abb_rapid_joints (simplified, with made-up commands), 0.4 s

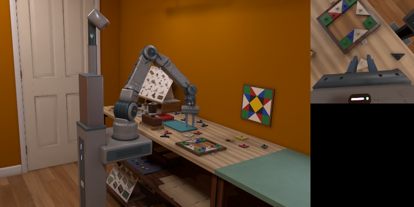R joints -31 31 -44 115 0 51 -66, 458 -102 84, -22 -33 -92, -83 56 0, 28. Torso joints 472. Base. Camera -696 -1499 604, 53 82 -21, 85 -53 2
MoveAbsJ [-31.0,31.5,-43.7,114.9,0.1,51.3,-65.9], v10, fine, tool0;
g_MoveTo 27.7;
Set_torso [471.8];
Set_base [0.0,0.0,0.0];

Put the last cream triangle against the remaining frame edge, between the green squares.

MoveAbsJ [-31.9,37.0,-41.2,111.7,4.2,50.9,-63.9], v150, fine, tool0;
Set_torso [473.2];
Set_base [0.2,0.0,0.0];
